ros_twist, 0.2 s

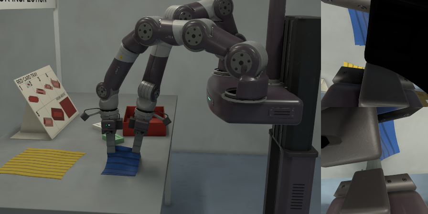R 404 -16 68, 20 1 -98, 7 -100 0, 2. L 495 -11 67, -4 -1 -100, -7 100 -1, 3. Base. Camera 255 1286 580, 5 -96 -26, -100 -5 1

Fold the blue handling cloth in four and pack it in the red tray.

right_twist: {linear: {x: -0.017, y: 0.000, z: 0.190}, angular: {x: 0.02, y: 0.05, z: -0.14}}
right_gripper: {position: 0.004}
left_twist: {linear: {x: -0.013, y: -0.008, z: 0.191}, angular: {x: -0.02, y: 0.06, z: -0.14}}
left_gripper: {position: 0.005}
cmd_vel: {linear: {x: 0.000, y: 0.000}, angular: {z: 0.00}}
